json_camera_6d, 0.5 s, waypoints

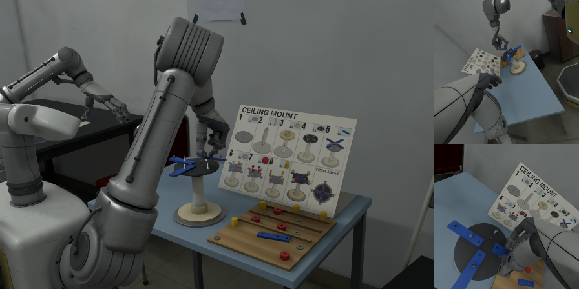R -26 34 1229, -11 99 12, 63 -2 77, 6, tips 17 35 122, 19 67 124, 7 49 68, -11 47 61. L -395 -71 1482, 5 95 31, -92 -7 37, 104, tips 6 35 118, 25 -136 118, 7 -137 118, -12 -138 114. Base. Camera 611, -5 -95 -31
{"right": {"position": [-0.026, 0.034, 1.229], "rotation": [-0.767, -0.162, 0.621, 0.632, -0.018, 0.775], "gripper": 0.006, "thumb": [0.017, 0.035, 0.122], "index": [0.019, 0.067, 0.124], "middle": [0.007, 0.049, 0.068], "ring": [-0.011, 0.047, 0.061]}, "left": {"position": [-0.395, -0.071, 1.482], "rotation": [-0.377, 0.302, -0.875, -0.925, -0.074, 0.373], "gripper": 0.104, "thumb": [0.006, 0.035, 0.118], "index": [0.025, -0.136, 0.118], "middle": [0.007, -0.137, 0.118], "ring": [-0.012, -0.138, 0.114]}, "base": [0.000, 0.000, 0.000]}

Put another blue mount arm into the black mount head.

{"right": {"position": [-0.025, 0.041, 1.230], "rotation": [-0.736, -0.226, 0.638, 0.665, -0.064, 0.744], "gripper": 0.000, "thumb": [0.019, 0.050, 0.117], "index": [0.020, 0.052, 0.117], "middle": [0.007, 0.049, 0.068], "ring": [-0.011, 0.047, 0.061]}, "left": {"position": [-0.394, -0.071, 1.482], "rotation": [-0.377, 0.303, -0.875, -0.925, -0.075, 0.373], "gripper": 0.104, "thumb": [0.006, 0.035, 0.117], "index": [0.024, -0.136, 0.118], "middle": [0.007, -0.137, 0.118], "ring": [-0.012, -0.138, 0.114]}, "base": [0.000, 0.000, 0.000]}
